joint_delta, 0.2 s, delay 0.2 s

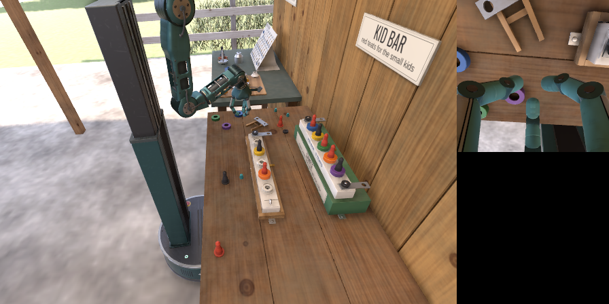R joints -27 -11 121 22 -77 147, 315 164 110, 0 0 -100, -48 -88 0, 26, tips 0 -23 151, 18 10 151, -18 10 151. Torso joints 840. Base. Camera 155 -908 747, 5 77 -64, 99 -11 -5

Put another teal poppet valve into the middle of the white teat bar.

R462653338458536569506t500498501i503502502m497502502 B500500500
